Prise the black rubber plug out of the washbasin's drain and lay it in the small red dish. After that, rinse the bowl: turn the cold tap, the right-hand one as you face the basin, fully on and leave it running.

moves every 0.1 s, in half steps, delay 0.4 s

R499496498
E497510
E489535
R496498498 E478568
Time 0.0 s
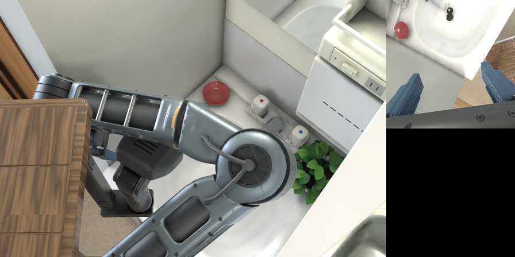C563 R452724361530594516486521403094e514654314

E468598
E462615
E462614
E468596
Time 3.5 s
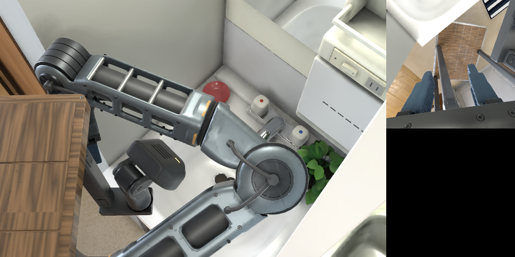C563 R440709345495598482539485409054e520666314

R517456546518462550500e515566493
R527466553523468552500e513600501
R531478554524474550500e509608503
R527490542519482538500
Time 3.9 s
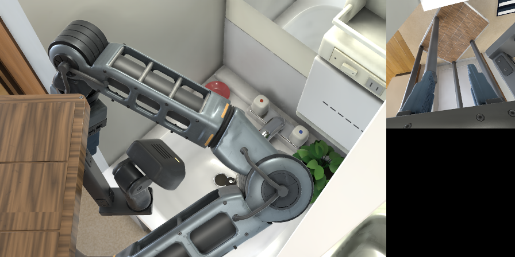C563 R438697346472593477575506434054e524675312

R497496497500500500500
R500496500
hold
hold
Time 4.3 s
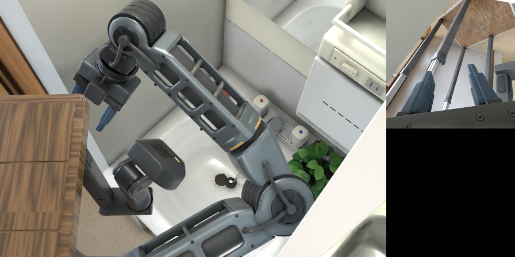C563 R443691356447583481579539453054e526690312

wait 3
R499498499501498501500
R497498500503494506500e504500493
R497498503506492511500e507502487
R502498504507490515500
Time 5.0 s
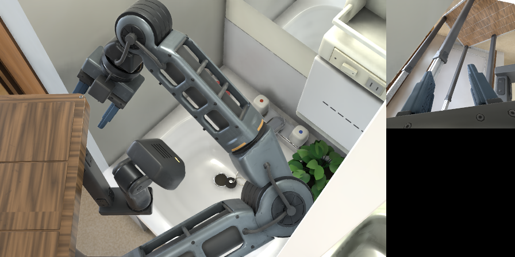C563 R443691356447582481579540453054e526691312

R507498504510490521500
R500496494500500500500
hold
R503496497
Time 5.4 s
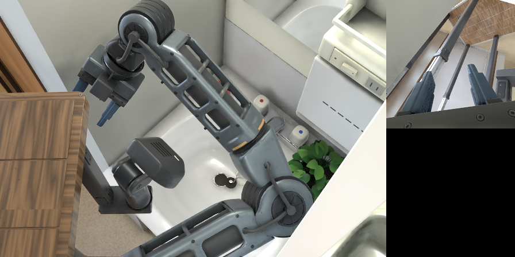C563 R442691358442579480579547460054e526692312

hold
hold
R500498497500500500500
hold
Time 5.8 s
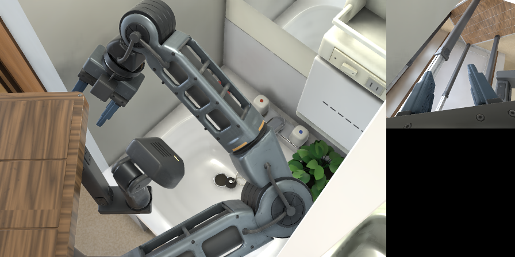C563 R442691357442579480579547460054e526692312

Re492524514
Re489534520
hold
R496496499
hold
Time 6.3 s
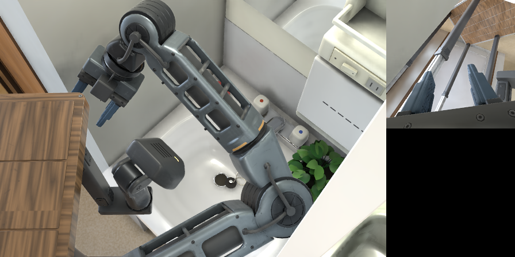C563 R442691357442579480579547460054e525694313

hold
R503488503500498506500
R507478510502498513500
R513468518503496523500
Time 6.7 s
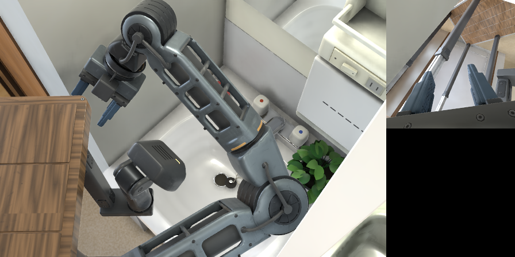C563 R442691357442579480579547460054e524696314

R520460525505496532500
R526458528504496537500
R529458527505496535500
R530462529505496535500
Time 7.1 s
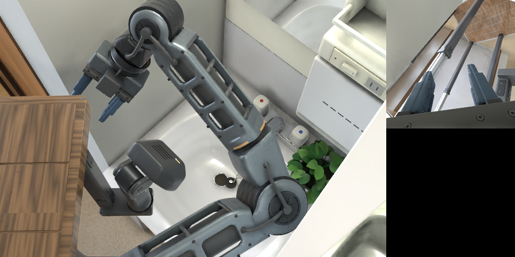C563 R444687359436574479575555462054e524699315

R533466529505496535500
R535470530505498535500
R535474530505500535500e485540513
R536480532504500537500
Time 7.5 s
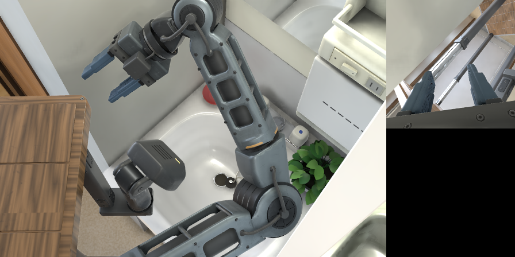C563 R451679366419554480558574466054e523706316

R538486533504500537500
R538494533505502535500
R535504533507504534500
R533520532508506535500
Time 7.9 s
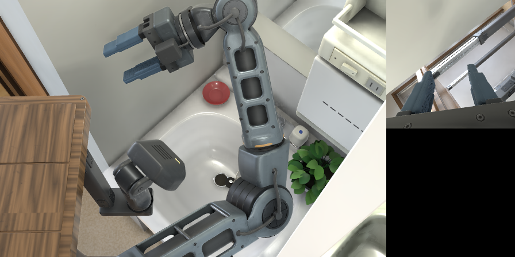C563 R459674373407531480536588470054e520715318

R529536527509506534500
R522558521512510531500
R510576512513512527500
R497588503518514519500
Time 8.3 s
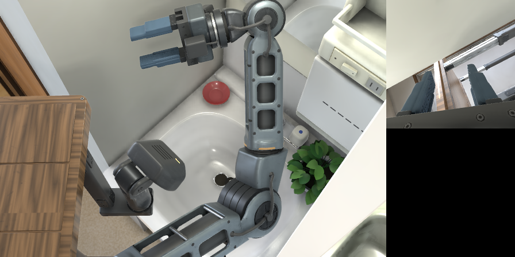C563 R466675380402509483514595473054e517722319

R487596496519516512500
R483598495517516505500e457586462
R484592496516514501500
R487570499511510500500
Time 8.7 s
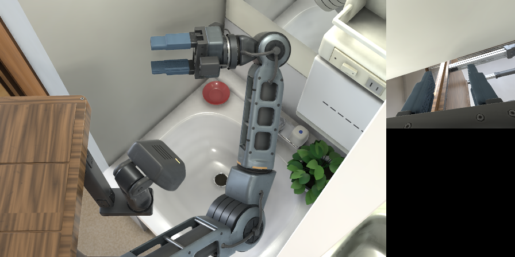C563 R471689385401488490490598483054e511739316

R493542499506506500500
R494518497
R497504497501500499500
R499496499501500499500
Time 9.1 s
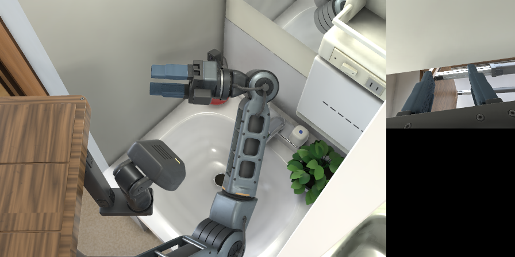C563 R468711384401485499485599497054e502758308

hold
hold
R497496497
R496496496
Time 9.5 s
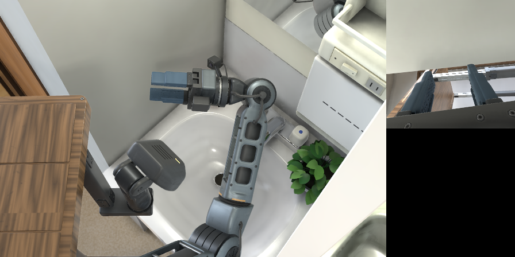C563 R467715384401485501485599499054e500761306

R496494496
hold
R497494497
hold
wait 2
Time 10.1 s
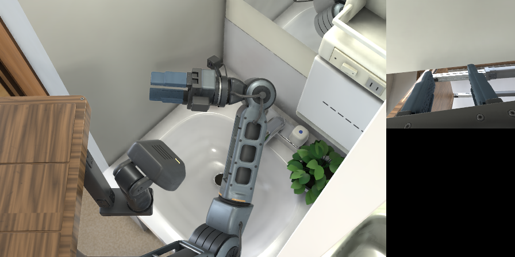C563 R467714384401485501485599499054e500761306

R497490497e500492500
R497476497e500480500
R499464499e500468500
R499454499e501460501
R497446497e504456501
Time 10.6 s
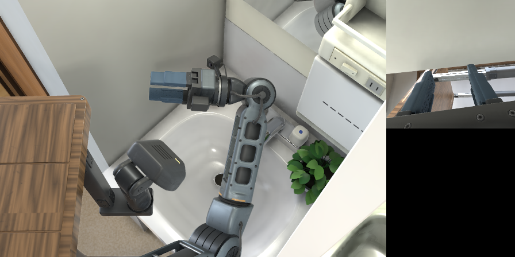C563 R467714384401485501485599499054e500761306

R497448497e503458500
R499458499e500460500
R499462499e499462499
R497458497e499460499
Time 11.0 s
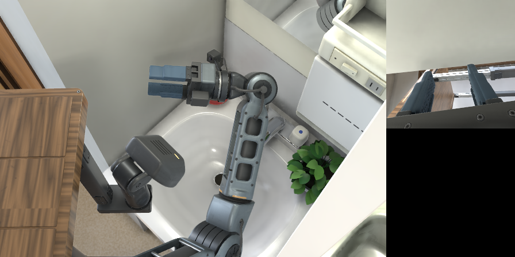C563 R467706384401485501485599499054e500752306

R497452497e500458500
R499458499e500460500
R499456499e500460500
R497458497e500460500
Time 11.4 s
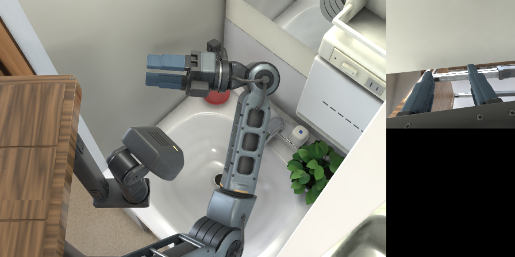C563 R467698384401485501485599499054e500746306

R497456497e500460500
R497458497e500462500
R497460497e500462500
R499464499e499464499
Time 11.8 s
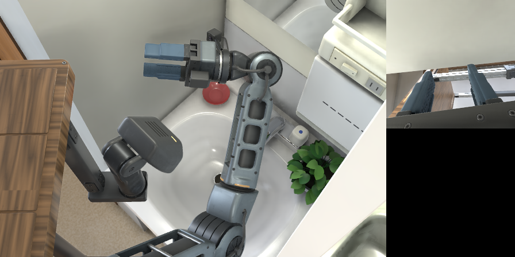C563 R467687384401485501485599499054e500734306

R499470499e497466497
R497482497e497478497
hold
hold
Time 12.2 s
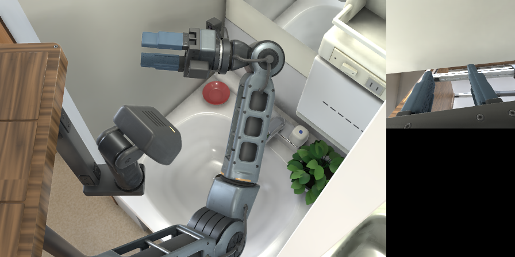C563 R467679384401485501485599499054e500726306

hold
hold
R497498497
R496514499503502500500
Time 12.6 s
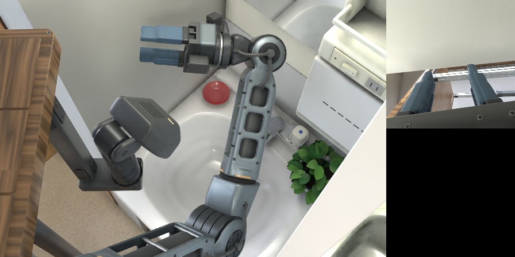C563 R467677384401485501485599499054e500724306

R494538500506506497500
R493568502510512495500
R492592500513516493500
R493606499514518488500
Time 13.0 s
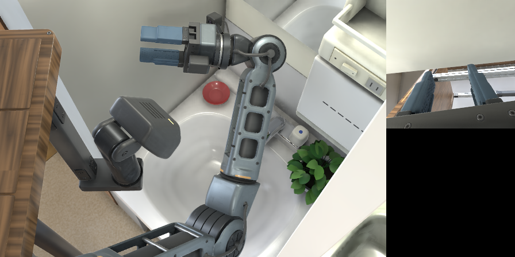C563 R467677384401485501485599500054e500724306

R496608499514520485500
R501608496515522481500
R504608493514522477500
R510604493511520471500
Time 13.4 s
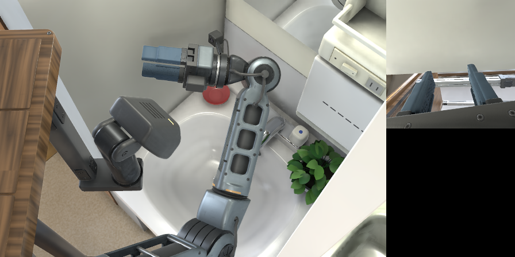C563 R466697384401490511491599510054e493733299

R517600494508518469500e472526468
R525594494506518467500
R529588492505518466500
R534582488502516466500
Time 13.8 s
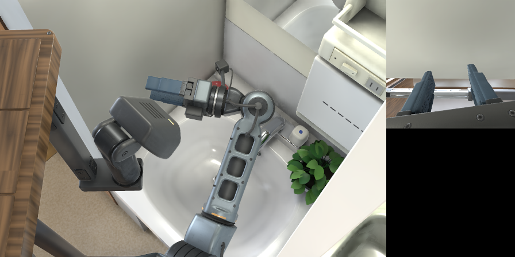C563 R467722383403504526509598520054e486741289

R535582486500516465500
R536580488500516465500
R538576486502514466500
R541576486503514465500
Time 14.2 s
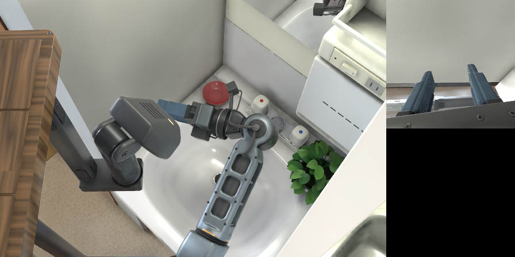C563 R474743382411526538535591520054e481745283

R541574486503516465500
R542574485503516465500
R543574486503516465500
R545572485503516465500
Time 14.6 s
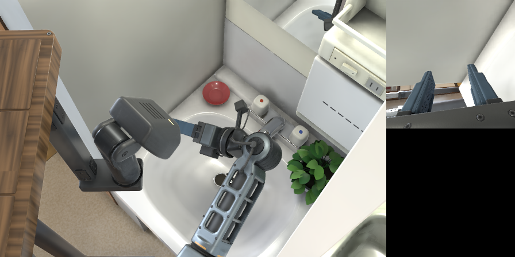C563 R482758379424544547557581517054e477748279

R543572483503516465500
R542570485503514465500
R543566486503514465500
R545566485505516466500
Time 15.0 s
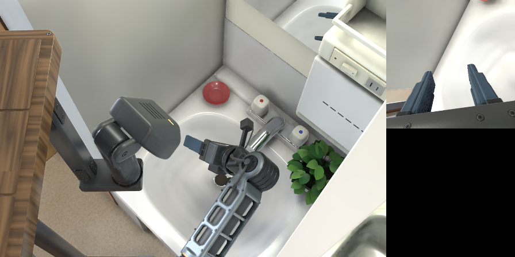C563 R491775376443560556577562511054e470751274

R545564485505518466500
R542560485503518467500
R541558483505518466500
R541556483505518466500
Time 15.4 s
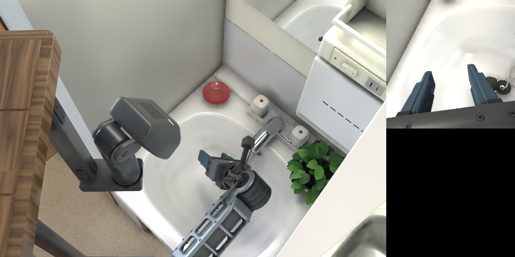C563 R503793372470571564593537503054e456755271

R538552483503518467500
R528536488504514476500
R515520493502508486500
R508508494501504493500
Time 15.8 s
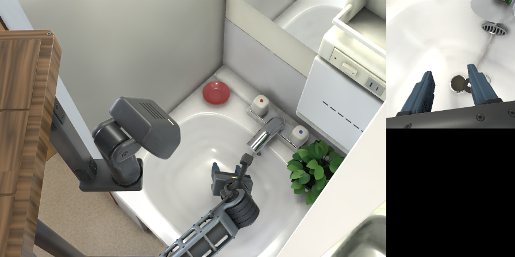C563 R511805369494572569599516493054e447757272

R503500497500502497500
hold
R497496500
hold
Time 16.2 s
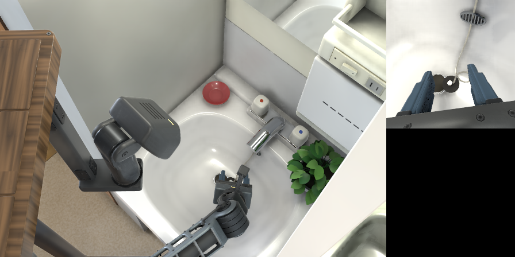C563 R517813367511571570599500485054e439757273

hold
R499496501
R500496503
hold
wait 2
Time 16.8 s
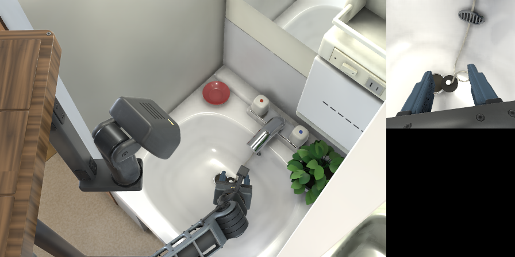C563 R517813367511571570599500484054e438757273

R493510502
R489524506
R487534507
R492534503
R496530502
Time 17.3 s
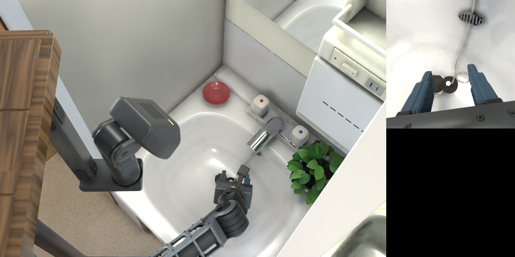C563 R517813367511571570599500484054e439757273

R497522500
R499510499
hold
hold
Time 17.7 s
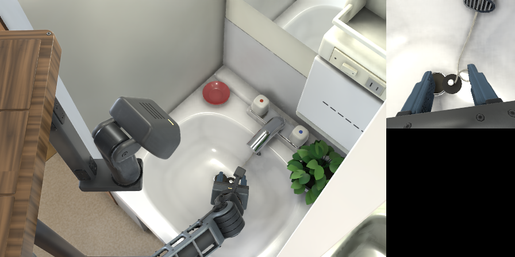C563 R515820369511571570599500485054e440757272

hold
R499504499499500501460
R499504499499500501460
R496504499499502501460
R496504499500500503460
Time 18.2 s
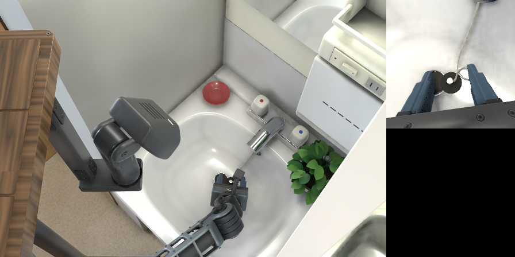C563 R515822369511570570599499485054e441757272

R494502500500500503460
R494504500497500503466
hold
R493498499
R494492500
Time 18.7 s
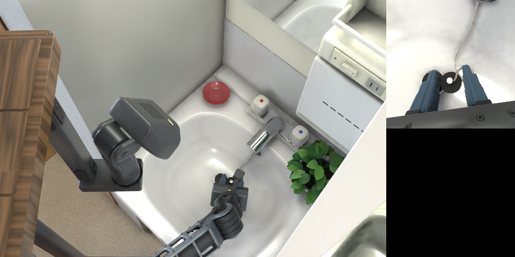C563 R515823369512570570599499484034e441757272

R496484502
R497476500
R499470499
R499470499
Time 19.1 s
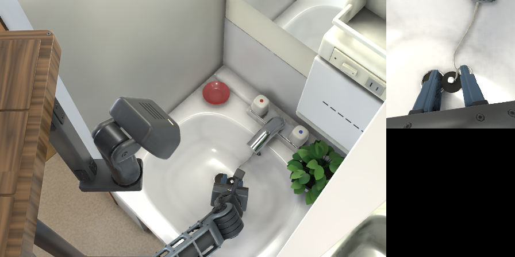C563 R515822369512571570599499484033e440757272

R499480499
R499490499
hold
hold
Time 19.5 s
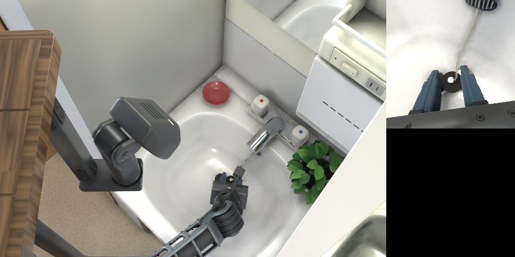C563 R515818369511571569599500484033e439757273

R493476507503498500500
R486452517
R480426530500496500500
R476410540500494500500
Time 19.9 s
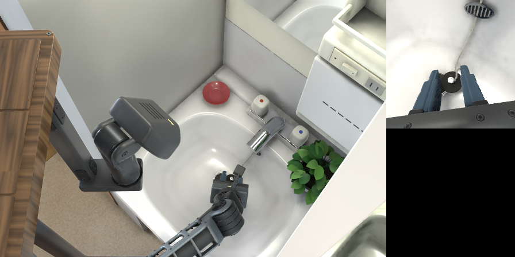C563 R515816369511571569599500484033e438757273

R476404552503492500500
R476408563506492500500
R478418573506492500500
R481428584507492498500
